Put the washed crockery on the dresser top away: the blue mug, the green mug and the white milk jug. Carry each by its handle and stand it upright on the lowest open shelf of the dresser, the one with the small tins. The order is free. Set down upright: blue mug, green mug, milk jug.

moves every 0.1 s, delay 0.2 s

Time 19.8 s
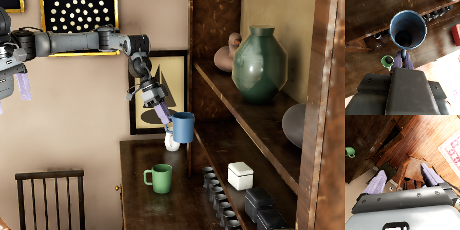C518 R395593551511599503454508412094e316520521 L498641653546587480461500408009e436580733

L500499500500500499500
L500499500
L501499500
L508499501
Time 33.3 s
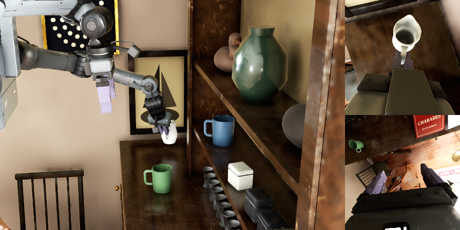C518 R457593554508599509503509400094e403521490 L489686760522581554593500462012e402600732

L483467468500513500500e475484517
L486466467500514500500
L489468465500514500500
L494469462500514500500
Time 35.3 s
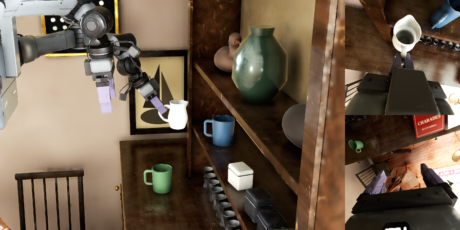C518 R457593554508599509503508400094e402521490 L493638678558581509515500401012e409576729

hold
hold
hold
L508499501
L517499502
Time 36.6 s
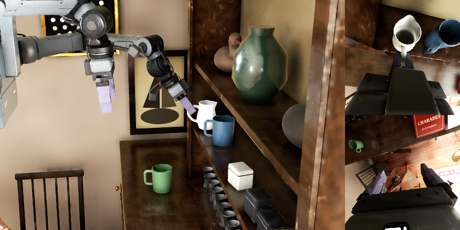C518 R457593554508599509503508400094e403521490 L525639681558581508513500401012e423577715

L508506501
L503506501
hold
L500501500
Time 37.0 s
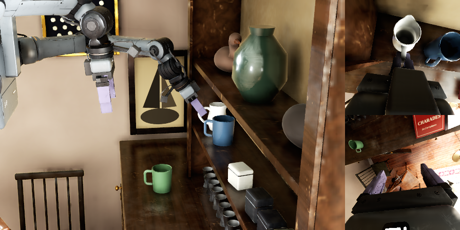C518 R457593554508599509503508400094e403521490 L529642682558581508513500401012e425578712

hold
hold
L499501500500500500536
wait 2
L500501500
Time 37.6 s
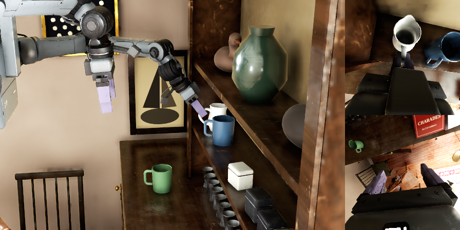C518 R457593554508599509503508400094e403521490 L529642682559581508513500401012e424579713

hold
hold
hold
hold
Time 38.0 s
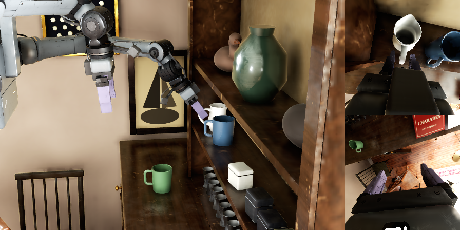C518 R457593554508599509503508400094e403521490 L529643682558581508513500401048e425579713

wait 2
L491500499
L480501498
L468503497500501501500
L459506495
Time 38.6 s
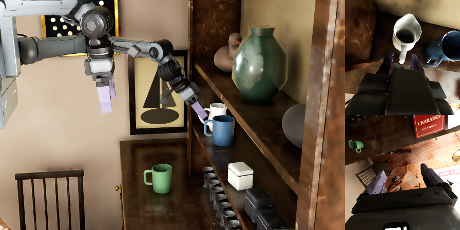C518 R457593554508599509503508400094e403521490 L526643682558581508513500401048e422579716

L454511496500502501500e478502525
L452517497500503502500e477504524
L454522498500504502500e476508521
L456528499500505503500e476510521
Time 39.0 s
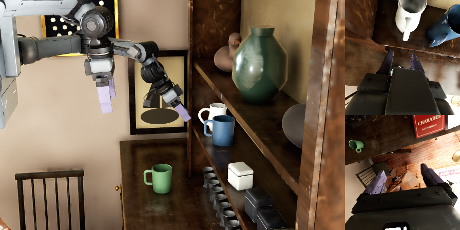C518 R457593554508599509503509400094e403521490 L505647680557582506510501400048e413580726

Re500500500 L457531500500506503500e475511519
L458532500500507503500e475511518
L457533501500507503500e474513515
L459530500499506502500e472511516
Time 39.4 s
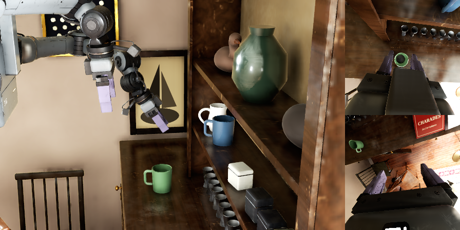C518 R457593554508599509503509400094e403521490 L488659679555584502502501400048e402586735

L460534500499506503500e474512513
L464536500500506503500e478513510
L476539499500506502500e486513505
L488539498500505501500e496512500
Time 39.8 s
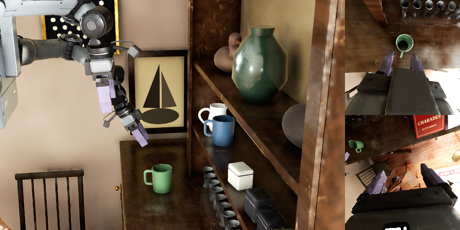C518 R457593554508599509503509400094e403521490 L470673680551586497493500400048e391591740

L499530498500503501500e503511497
L505520499
L505510499
hold
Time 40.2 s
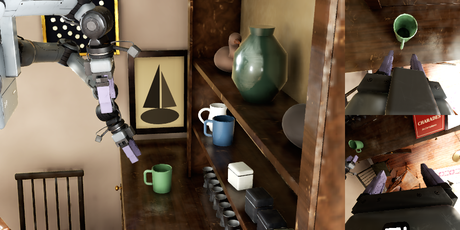C518 R457593554508599509503508400094e403521490 L466689679549587494487500401048e391596739

hold
L499500501
L500500501
L501503500
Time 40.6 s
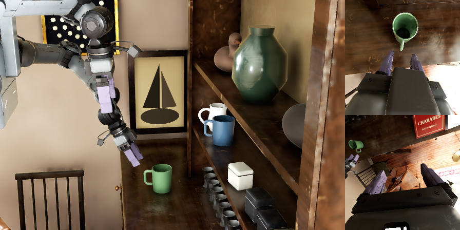C518 R457593554508599509503508400094e403521490 L467690679549587494487500401048e391596739

L504506500
L506510500
L508513500500499500500
L510517499
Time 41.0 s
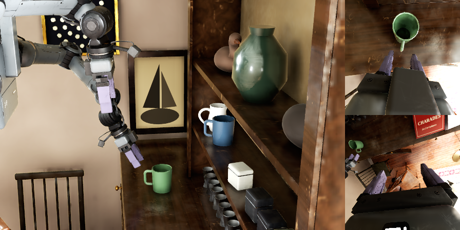C518 R457593554508599509503508400094e403521490 L468692679549587494487500401048e392598738

L511519499
L510518499
L509515500
L506511500
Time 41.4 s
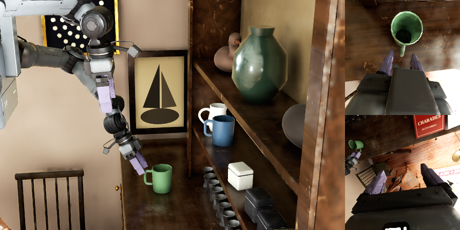C518 R457593554508599509503508400094e403521490 L473701678549587494488500401048e396602735

L504507499
L502503499
hold
hold
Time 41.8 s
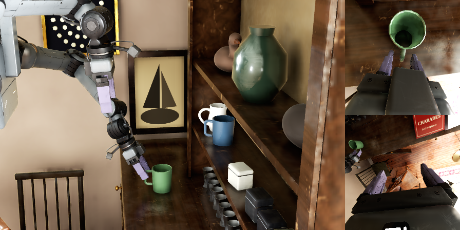C518 R457593554508599509503508400094e403521490 L475704678549587494488500401048e398604733

hold
L500500500500500500460
L500500500500500500460
L500500500500500500460
L500500500500500500460
L500500500500500500469
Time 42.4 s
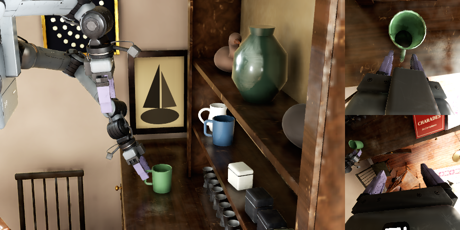C518 R457593554508599509503508400094e403521490 L475704678549587494488500401031e398604733

hold
hold
hold
hold
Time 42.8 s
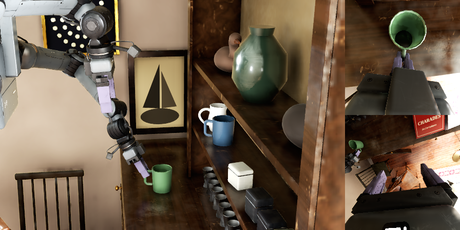C518 R457593554508599509503508400094e403521490 L475704678549587494488500401009e398604733

hold
L500492500e501493502
L501483498
L505469494499501499500
L505460489499502499500
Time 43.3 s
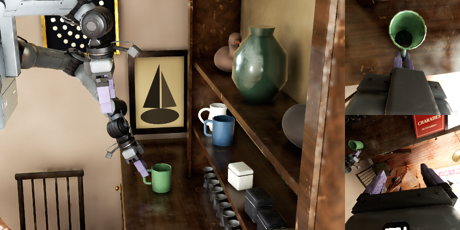C518 R457593554508599509503508400094e403521490 L475699678549587494487500401009e399602733

L508454485500503499500
L510452480500504499500e512480496
L511452475500504499500e517480492
L512454472500504499500e520482488
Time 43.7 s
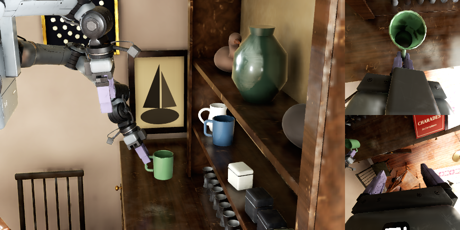C518 R457593554508599509503508400094e403521490 L478682671549587492483500401009e401594734

L512457469500504499500e522483486
L513459467500505499500e523483484
L514461465500505499500e524485481
L514463463499504499500e524485477
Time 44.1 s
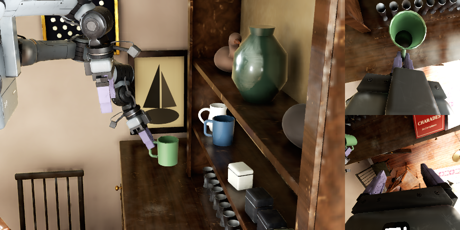C518 R457593554508599509503508400094e403521490 L483663658548587489477500403009e411586728

L515467461499504499500e526482475
L516470460500505499500
L517473458500505499500
L519476456500505499500
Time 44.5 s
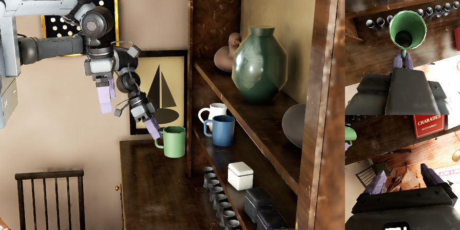C518 R457593554508599509503508400094e402521490 L490647639547587485469500405009e422579716

L521484460500505499500
L524490467499504499500
L522494480499503499500
L518497492
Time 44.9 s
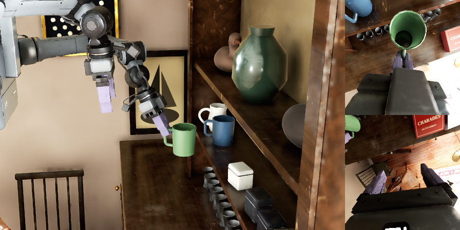C518 R457593554508599509503508400094e402521490 L500641622546587481463500407009e432576700

L510499499
L503500500
hold
hold
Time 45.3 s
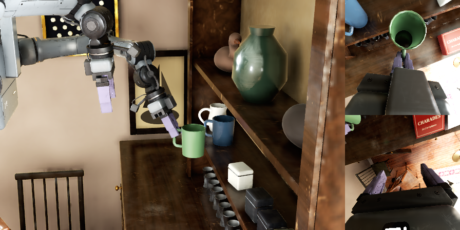C518 R457593554508599509503508400094e402521490 L503641621546587481462500407009e433576697

L508499501e500496499
L517499502
L527499503
L533501505
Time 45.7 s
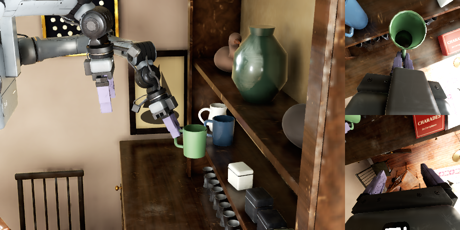C518 R457593554508599509503508400094e403521490 L507640622546587481462500407009e434575695

L539500505
L542499505
L540500505
L535501505500500498500
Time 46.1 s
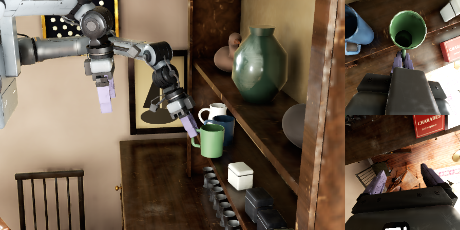C518 R457593554508599509503508400094e403521490 L526641624545587481462500408009e437576686

L525504504
L516506502
L507506501
L503505500
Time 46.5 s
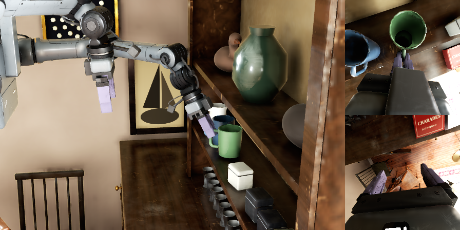C518 R457593554508599509503508400094e403521490 L535643626546587481462500408009e439577676

L501503500
hold
hold
hold
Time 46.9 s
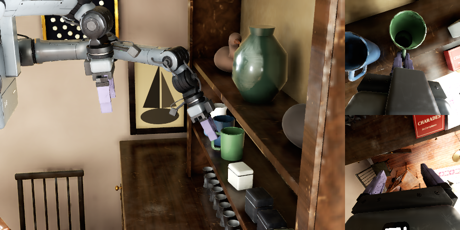C518 R457593554508599509503508400094e403521490 L536645626547586481462500408009e439578675

L500500500500500501538
hold
hold
hold
hold
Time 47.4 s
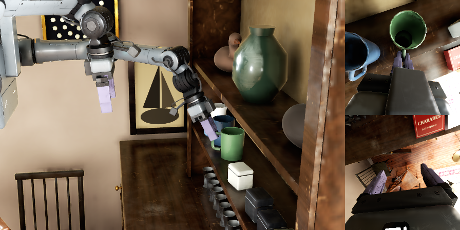C518 R457593554508599509503508400094e403521490 L536645626546587481462500408024e439578675

hold
hold
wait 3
L493500502e498498512
L485500505e495497525
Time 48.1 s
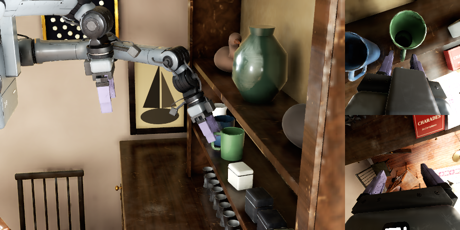C518 R457593554508599509503508400094e403521490 L536645626546587481462500408047e439578675

L473501508e491498537
L462501507
L457500505
L459499501
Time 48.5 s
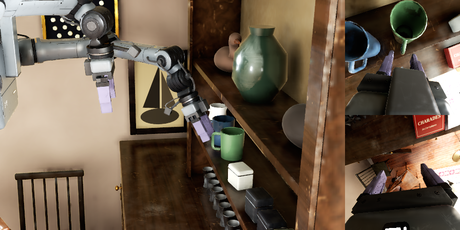C518 R457593554508599509503509400094e402521490 L524645628546587481462500407047e436577689

L468500499
L479501499
L490501499
hold
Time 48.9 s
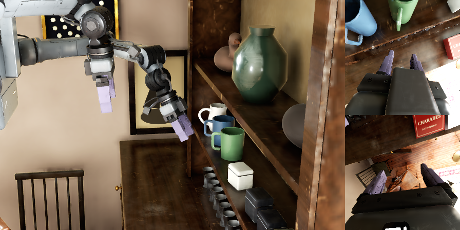C518 R457593554508599509503509400094e402521490 L510645628546587481462500408047e432578699

hold
hold
hold
hold
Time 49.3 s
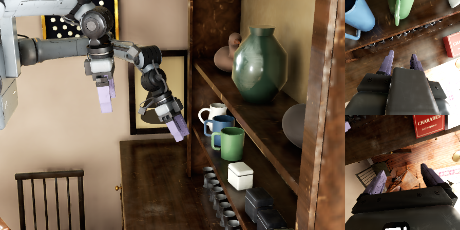C518 R457593554508599509503508400094e402521490 L509645628546587481462500408047e432579699

hold
hold
hold
hold
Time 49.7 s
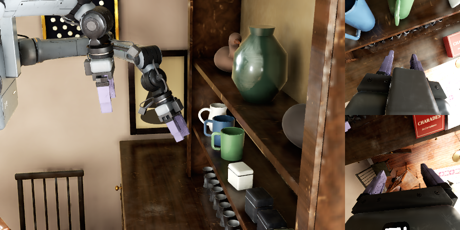C518 R457593554508599509503508400094e402521490 L509645628546587481462500408047e432579699

hold
hold
hold
hold
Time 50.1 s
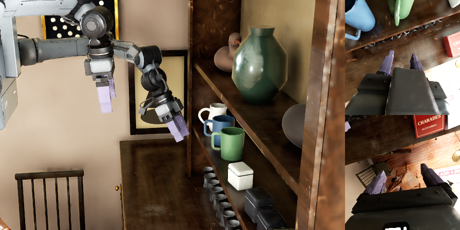C518 R457593554508599509503508400094e402521490 L509645628546587481462500408047e432579699

done
